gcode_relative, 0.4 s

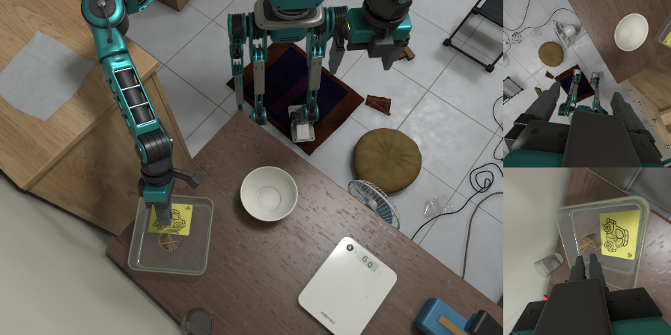R 637 -386 114, 54 -7 -84, -84 9 -54, 12. L 438 51 408, 0 0 -100, 0 -100 0, 94. Camera 850 -195 1024, -33 3 -94, 9 100 0

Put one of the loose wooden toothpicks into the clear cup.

T1 G91 G1 X-7.3 Y-26.1 Z-11.8 A18.8 B4.4 C-20.2 S12.0
